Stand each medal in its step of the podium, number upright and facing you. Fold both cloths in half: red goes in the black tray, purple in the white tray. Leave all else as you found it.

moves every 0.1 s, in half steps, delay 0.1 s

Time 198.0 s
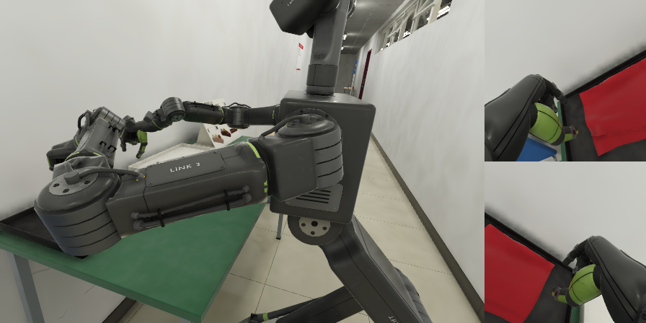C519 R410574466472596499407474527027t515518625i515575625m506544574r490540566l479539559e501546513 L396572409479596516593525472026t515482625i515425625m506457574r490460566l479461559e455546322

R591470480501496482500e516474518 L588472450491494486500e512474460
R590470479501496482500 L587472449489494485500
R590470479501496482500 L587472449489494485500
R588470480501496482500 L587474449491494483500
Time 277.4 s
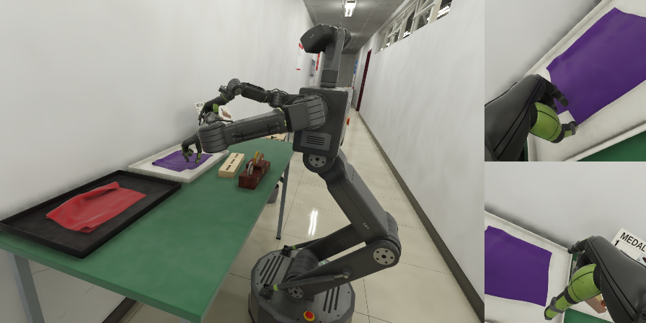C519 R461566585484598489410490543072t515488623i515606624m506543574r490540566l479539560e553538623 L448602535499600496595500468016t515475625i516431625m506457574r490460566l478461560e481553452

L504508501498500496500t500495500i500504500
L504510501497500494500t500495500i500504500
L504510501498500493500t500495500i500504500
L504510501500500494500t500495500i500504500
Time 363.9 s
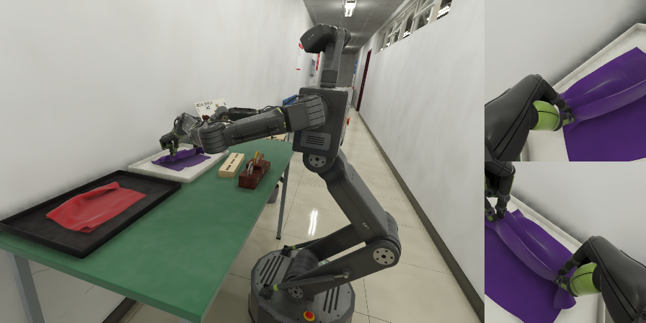C519 R445600580484598488404486523000t516538624i516552626m506545563r490543556l478542551e548559611 L423598544496598520587514452000t515461626i516447626m506455563r490457556l478458551e481554454

hold
L503496500
hold
hold
R507502495497498489500 L514502494497500492500
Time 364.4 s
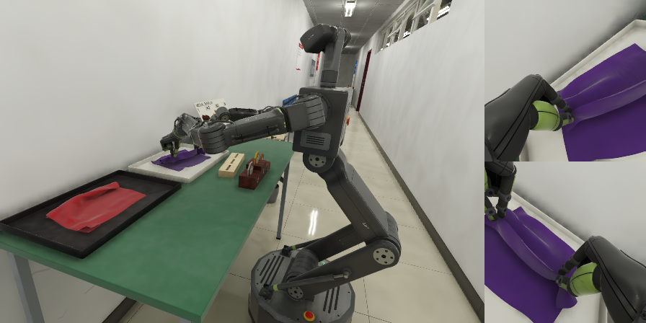C519 R446601579485598488403488523000t516538624i516552626m506545563r490543556l478542551e548559611 L423599544497598519587512452000t515461626i516447626m506455563r490457556l478458551e481554454

R512508492495498476500 L525506487492500485500
R515510489494500471500 L528510485489502482500
R518512486494500471500 L529512483489502479500
R518512489496500480500 L526514486492500485500
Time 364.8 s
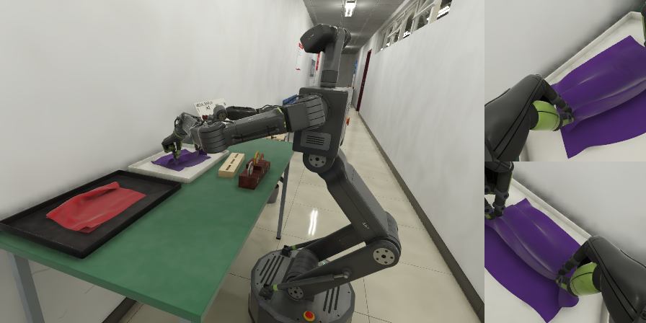C519 R448603578499599485403502522000t516538624i516552626m506545563r490543556l478542551e545557608 L428601541506599514587502451000t515461626i516447626m506455563r490457556l478458551e481553454

R517514491498500490500 L522514488495500493500
R518516492 L519516491496500496500
R515516492 L517512494
L511506497
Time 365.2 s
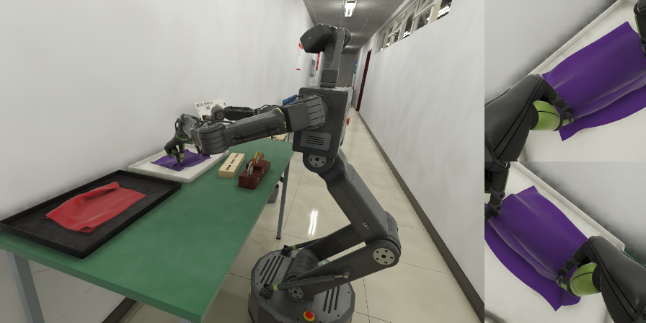C519 R452606576509598483403512522000t516538624i516552626m506545563r490543556l478542551e543557606 L432605538513599510587493451000t515461626i516447626m506455563r490457556l478458551e482554452

R504502501 L506502497
hold
hold
R496492504500500506500 L496492504501500501500
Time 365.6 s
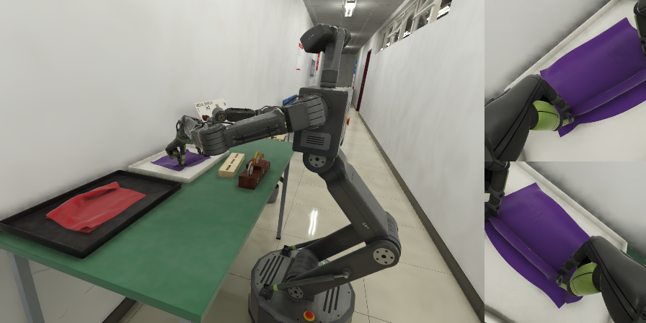C519 R453608575509598483403512522000t516538624i516552626m506545563r490543556l478542551e544558607 L433606538514599509587492452000t515461626i516447626m506455563r490457556l478458551e482554452

R490486508500500508500 L490486508503500503500
R489482509502500510500 L486482512503500506500
R486480509502500513500e500490506 L486480512503500508500
R486480509502500513500 L486480509503500508500
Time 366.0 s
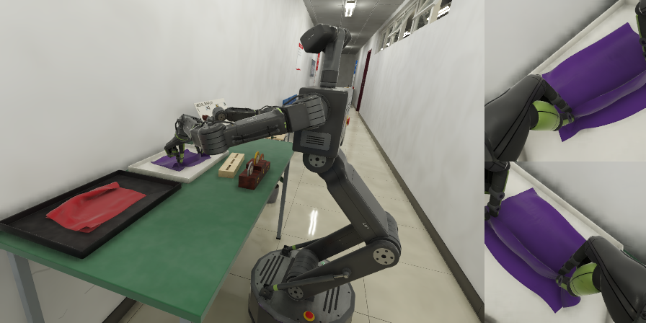C519 R450606576504599484403507522000t516538624i516552626m506545563r490543556l478542551e544558607 L431604539512599511587495451000t515461626i516447626m506455563r490457556l478458551e482554453

R489484509503500511500 L488484508503500506500
R495490506 L493490505503500503500
hold
hold
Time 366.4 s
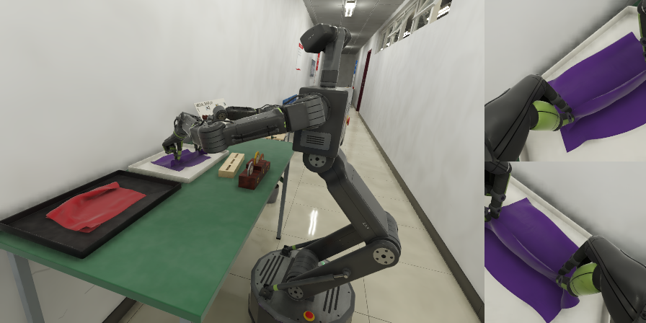C519 R447603578497599485403500522000t516538624i516552626m506545563r490543556l478542551e545557608 L428601541508599513587499451000t515461626i516447626m506455563r490457556l478458551e481553454

hold
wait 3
R496484504500500506500 L495484506503500506500
R485468511502500513500 L484468512506500511500e495486506
R475446518505500521500 L470450518508500518500
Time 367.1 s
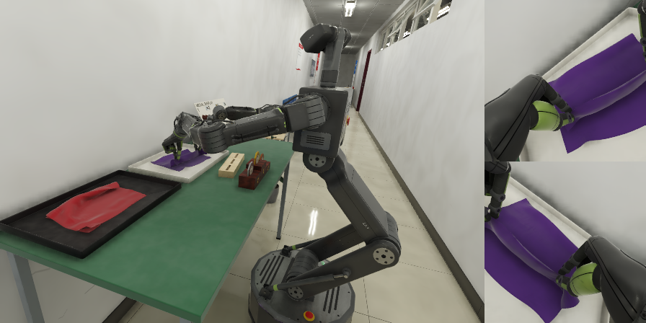C519 R447602579495599485403499522000t516538624i516552626m506545563r490543556l478542551e545556609 L428600541507599514587501451000t515461626i516447626m506455563r490457556l478458551e481553454

R469432523506500527500 L460438523511498521500
R463424526507500528500 L456428528514498523500
R460424526507500528500 L456428530514500526500
R459424525506500529500 L455428529514500526500
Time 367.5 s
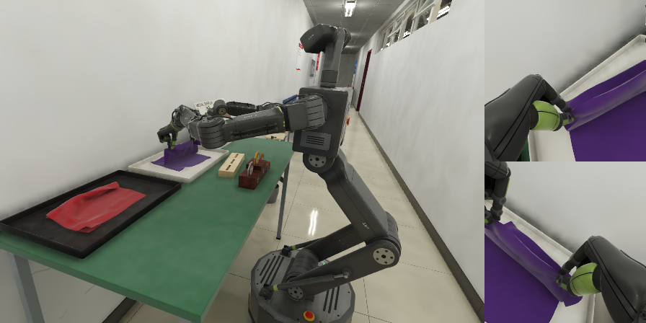C519 R439589583478597490404481522000t516538624i516552626m506545563r490543556l478542551e545553610 L419588546492597522586517453000t515461626i516447626m506455563r490457556l478458551e480550456

R462428524506500529500 L456432528513500525500
R466446523506500527500e494488497 L459442525513500525500
R467468521505500524500e493494493 L463458523512500522500
R466488523505500521500 L467482521512500522500
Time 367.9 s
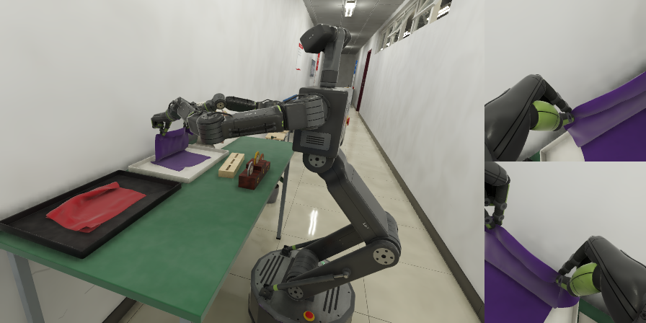C519 R429575589459591494410461520000t516538624i516552626m506545563r490543556l478542551e544550610 L408574553475592531581538455000t515461626i516447626m506455563r490457556l478458551e479547460

R473504518505500518500 L472502515509500519500
R501526501500500503500 L500526500503500506500
R532546483496500486500 L532542483494498489500e503510481
R548552474495502479500 L550552472491498481500e503506470
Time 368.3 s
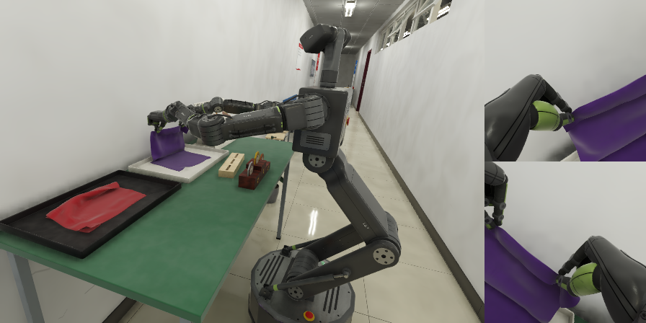C519 R424576592450587496415452519000t516538624i516552626m506545563r490543556l478542551e543552609 L403574556465586536576549458000t515461626i516447626m506455563r490457556l478458551e480550463

R551552471495502479500 L552550472491500481500
R547550472495500479500 L548550474489500479500
R541546475495498479500 L543546477488500481500
R539544478496500478500 L540544480488502481500
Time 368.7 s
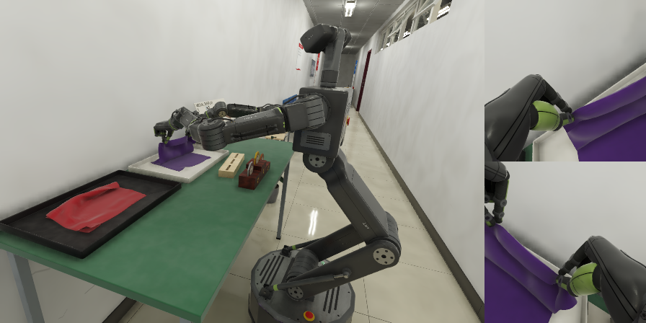C519 R434588586464593493408466521000t516538624i516552626m506545563r490543556l478542551e546557611 L413586550478593530583534455000t515461626i516447626m506455563r490457556l478458551e481552456

R539542478496500478500 L539542478489500479500
R537540477495500479500 L537538480491500481500
R533540481495500479500e496500496 L533538481489500482500
R521536489495500485500 L522536488491500486500
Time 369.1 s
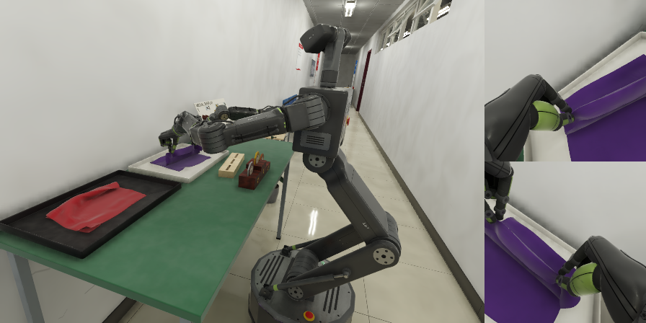C519 R443597581479597489404482522000t516538624i516552626m506545563r490543556l478542551e548559611 L421595545491597522586518453000t515461626i516447626m506455563r490457556l478458551e481554453

R507530498497500492500 L510532495495500490500
R499528501498500493500 L500528503497500494500
R493522505498500493500 L493524507497500494500
R492520506500500494500 L490520508497500494500
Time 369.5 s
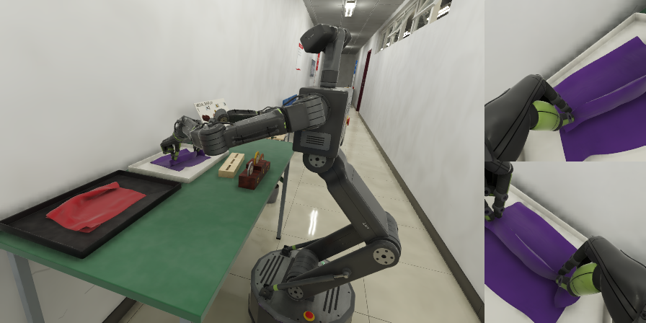C519 R445605580488598487403491523000t516538624i516552626m506545563r490543556l478542551e547560609 L424603543499598517587509452000t515461626i516447626m506455563r490457556l478458551e482556455

R492518506500500494500 L492516506497500494500
R497510503 L497508503
R500500503 L500502500
hold
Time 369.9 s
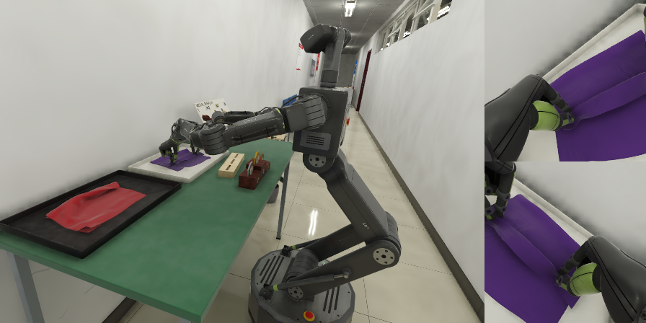C519 R443609581492599486403495522000t516538624i516552626m506545563r490543556l478542551e544560606 L422607545503599516588505452000t515461626i516447626m506455563r490457556l478458551e482556459

hold
R510498495 L510498495
R517498491 L517498491
R521498489 L521498486
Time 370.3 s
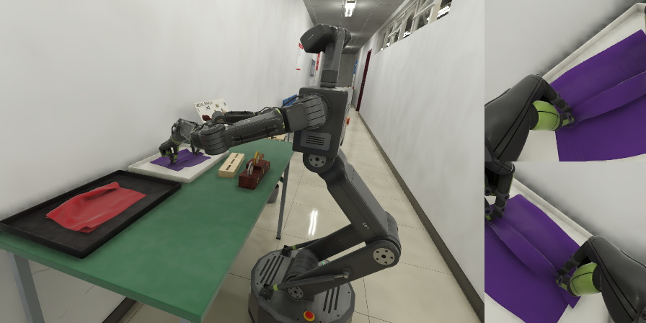C519 R444609580492599486403495523000t516538624i516552626m506545563r490543556l478542551e545560606 L423607544503599516588505452000t515461626i516447626m506455563r490457556l478458551e482556458

R521498486 L521498486
R522500485 L521498486e501496482
R522500488 L521498486500502500500
R522498488 L521496489
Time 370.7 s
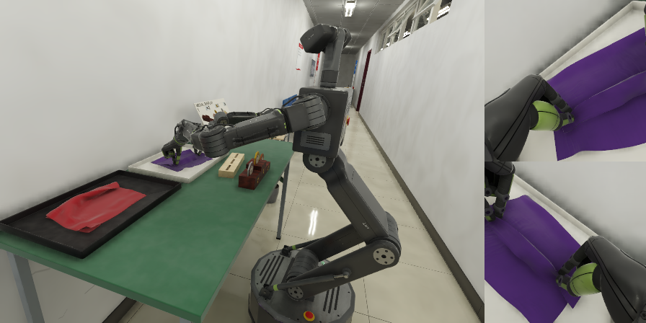C519 R448609578492599486403495523000t516538624i516552626m506545563r490543556l478542551e547562608 L427608541503599515588505452000t515461626i516447626m506455563r490457556l478458551e482557453

R521496486 L522498488
R519498488 L521498486
R519500491 L518498489
L513496495
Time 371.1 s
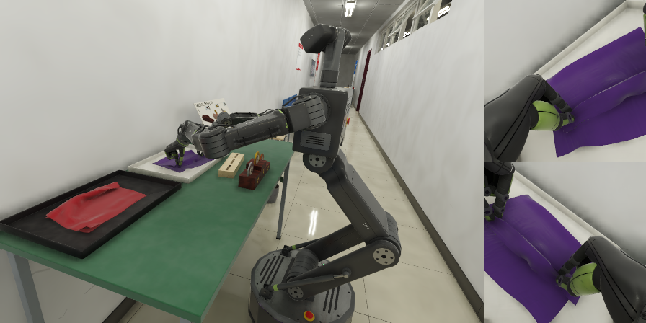C519 R452609575491599487403495523000t516538624i516552626m506545563r490543556l478542551e549563610 L431608539503599516587505452000t515461626i516447626m506455563r490457556l478458551e483557449

R504498498
hold
L500498500
R503496500
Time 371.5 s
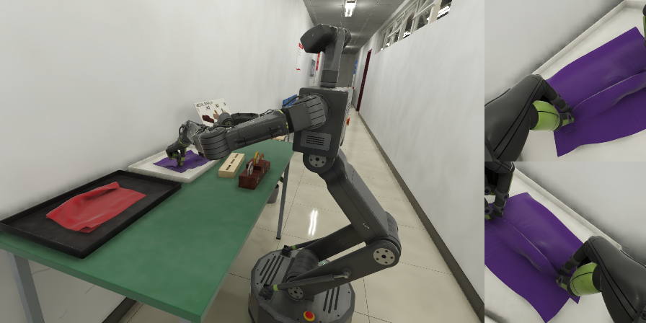C519 R453609574492599486403495523000t516538624i516552626m506545563r490543556l478542551e550563611 L432607538503599516587505451000t515461626i516447626m506455563r490457556l478458551e483557448

hold
R504492498 L504494498
R507486493 L503488497
R509484487 L504486493
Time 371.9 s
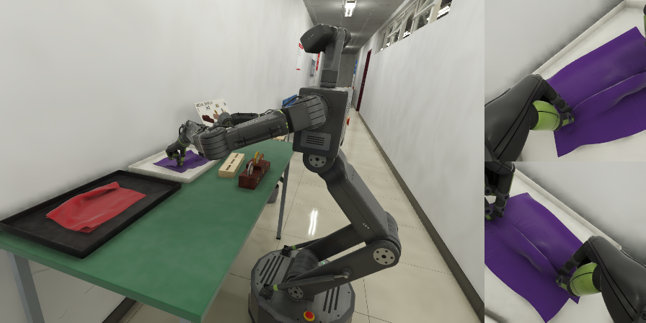C519 R453609574492599486403495523000t516538624i516552626m506545563r490543556l478542551e550563611 L432607538503599516587505451000t515461626i516447626m506455563r490457556l478458551e483557448

R513488482 L507486490
R515494481 L508490488
R516496479 L508494485
R515496478e500498500 L509496484
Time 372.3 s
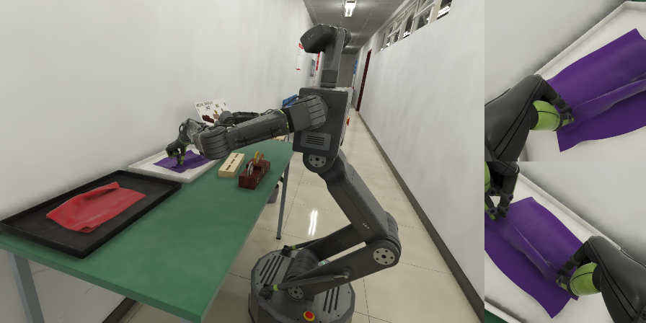C519 R455607571492599486403495523000t516538624i516552626m506545563r490543556l478542551e550563611 L433605536503599516587505451000t515461626i516447626m506455563r490457556l478458551e484556445

R516496479 L508496485
R512496487 L507496490
hold
R503498497500498500500
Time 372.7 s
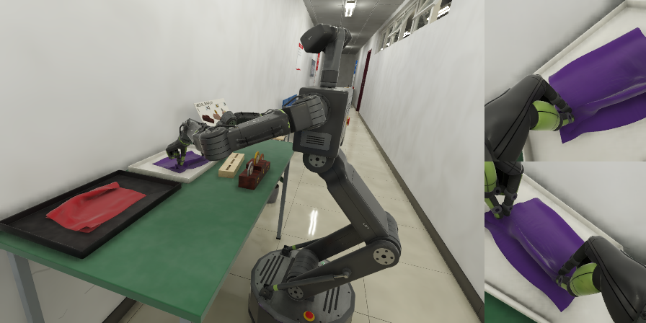C519 R458606567491599487403495523000t516538624i516552626m506545563r490543556l478542551e550563611 L434605533503599516587505452000t515461626i516447626m506455563r490457556l478458551e484555442

hold
hold
hold
R493486507502502504500 L495486506502500504500
R484470515503502508500 L484472512503502508500
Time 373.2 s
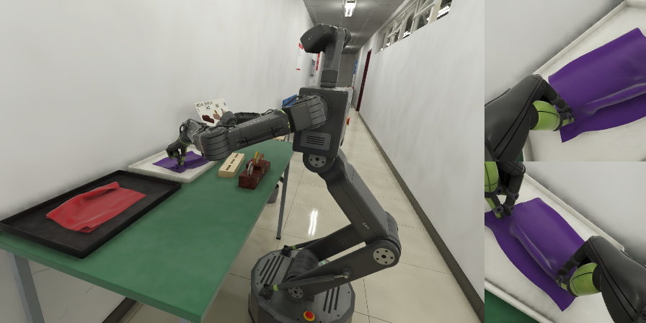C519 R458607566492599487403495522000t516538624i516552626m506545563r490543556l478542551e550563611 L434605533503599516587505451000t515461626i516447626m506455563r490457556l478458551e484555442

R473452524504502514500 L470454521506502514500
R465442530504502517500 L462442527509502517500
R459434533504502520500 L458434532509502517500
R458432532505502521500 L456434533509502517500e488476525
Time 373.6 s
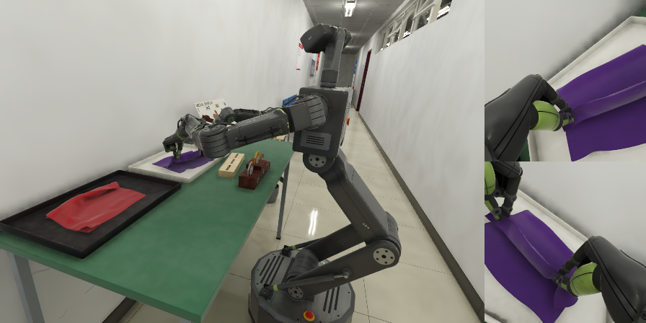C519 R451598571483598489404486523000t516538624i516552626m506545563r490543556l478542551e549560611 L427596537495598520586515451000t515461626i516447626m506455563r490457556l478458551e483554445

R458430535505502521500 L455432532511502518500e489478527
R459432533505502521500 L456434530511502518500e490484529
R459434533505502521500 L456434530511502518500
R459438530505502521500e487474496 L459438530509502519500
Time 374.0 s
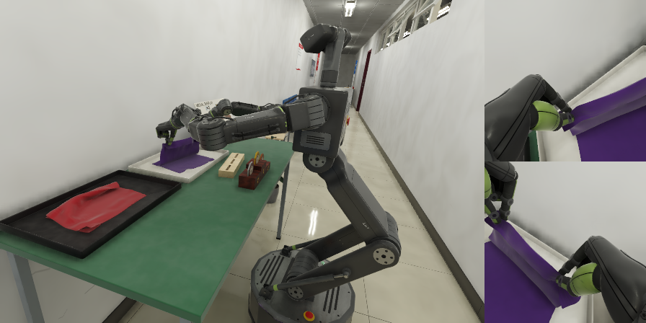C519 R441583578468595493407470524000t516538624i516552626m506545563r490543556l478542551e547555612 L417582544483595527582529451000t515461626i516447626m506455563r490457556l478458551e481549450

R462450530504502520500 L460448529509500519500
R464470527505502518500 L463466526511500518500
R463486529505502518500 L462484524511500518500
R466498526505500518500 L466498523509500517500
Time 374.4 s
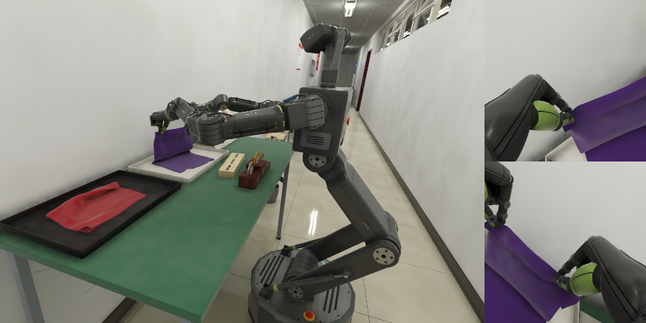C519 R432573585455589497413457524000t516538624i516552626m506545563r490543556l478542551e545552611 L407572550471589534577543453000t515461626i516447626m506455563r490457556l478458551e480547456

R489516509502500507500 L492516506505500507500
R515532489497500494500 L521532486497500494500
R533542476495500487500 L537542474492500488500
R541544473496500483500 L543544471491500483500
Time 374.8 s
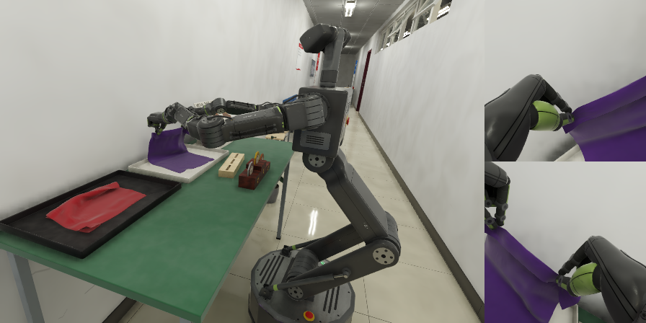C519 R428577587451587498415453523000t516538624i516552626m506545563r490543556l478542551e545554609 L404575552467587537575547454000t515461626i516447626m506455563r490457556l478458551e480550458

R543546471496500480500 L544544472491500483500
R540546471493500480500 L540544474489500482500
R537544474493500480500e500504500 L538544476488500481500e502498483
R536540476495500479500 L537540477489500482500e501494484
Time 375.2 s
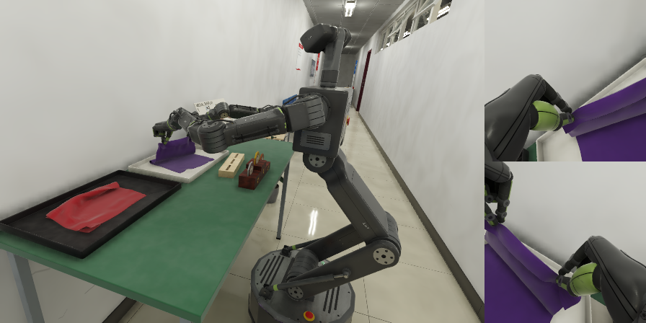C519 R437587580463593494410465525000t516538624i516552626m506545563r490543556l478542551e547558610 L413585546478593530580535451000t515461626i516447626m506455563r490457556l478458551e481553452

R536538476495500479500 L536538476489500482500e502498486
R534540474493500478500 L534538477488500481500e504502490
R530534479495500482500 L530532482489500485500
R522524485496500486500 L523524486492500488500
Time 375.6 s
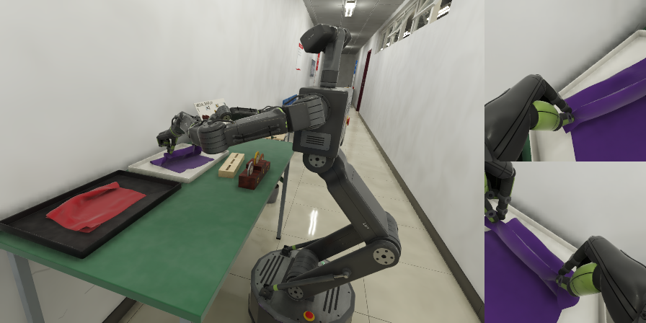C519 R445597575478597490405481526000t516538624i516552626m506545563r490543556l478542551e547559610 L421595540491597522584519449000t515461626i516447626m506455563r490457556l478458551e482552449

R514512491497500492500 L514512491
L506502497497500497500
hold
R503498503
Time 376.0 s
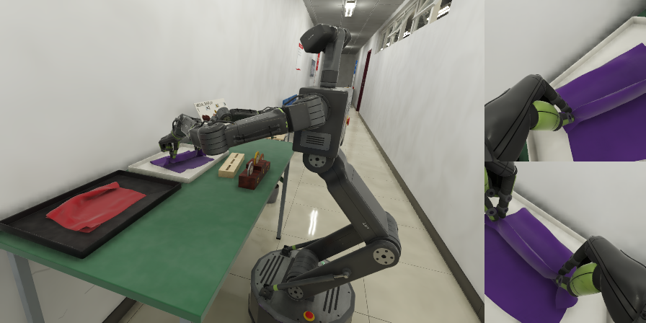C519 R448600572484598488404488526000t516538624i516552626m506545563r490543556l478542551e547560609 L424599538497598519585512449000t515461626i516447626m506455563r490457556l478458551e482553448

hold
hold
L503496500
hold
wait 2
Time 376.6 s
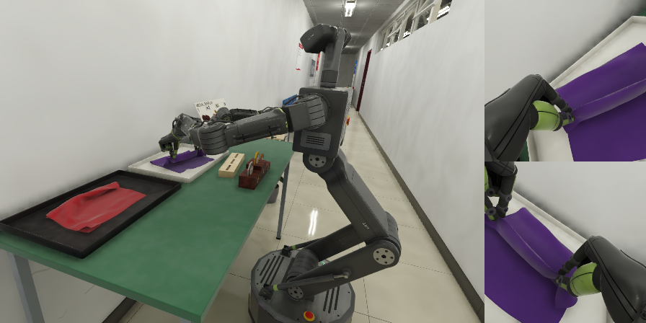C519 R448600573484598488404488526000t516538624i516552626m506545563r490543556l478542551e547560609 L424598538497598518585512448000t515461626i516447626m506455563r490457556l478458551e482553448

R501510501500500497500 L501510501500500497500
R503522503501500496500 L503522503
R503528503498500493500 L504528504498500493500
R504528501497500492500 L504526501497500492500
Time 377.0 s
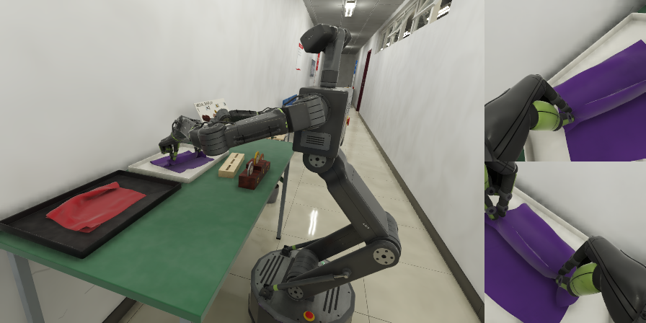C519 R448604573487598489404490526000t516538624i516552626m506545563r490543556l478542551e547561608 L424602538499598518585510448000t515461626i516447626m506455563r490457556l478458551e482554449

R510520498498500493500 L510520498495500493500
R517510494 L515512495
R521502492 L521502492
R522500490 L521500489
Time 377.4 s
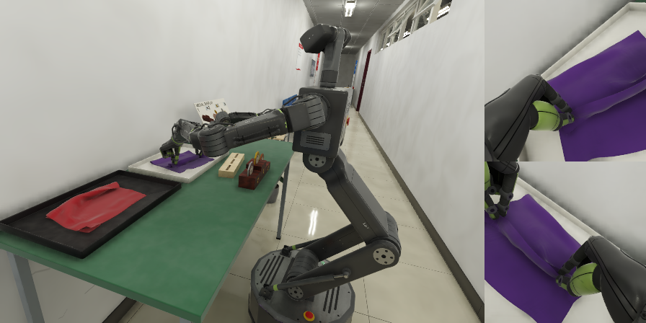C519 R450608572491599487404494526000t516538624i516552626m506545563r490543556l478542551e547562607 L426606538503599516585506448000t515461626i516447626m506455563r490457556l478458551e482555450

R522500490499500499500 L522498490
R519500491 L519498491
R513498495 L513498495
hold
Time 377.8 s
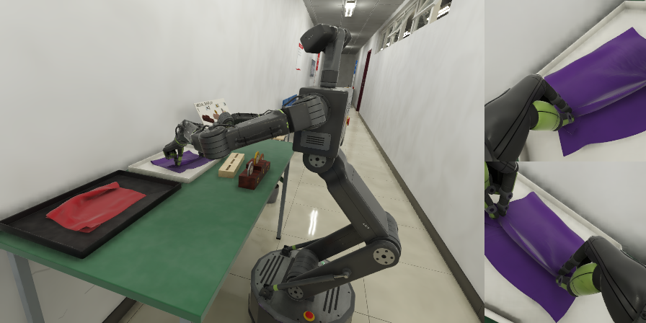C519 R454608570491599487404495526000t516538624i516552626m506545563r490543556l478542551e549564609 L430606535503599516585506448000t515461626i516447626m506455563r490457556l478458551e483556446

hold
hold
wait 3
R493486505501498501500 L495488506
R486476509502498504500 L488478510500500503500
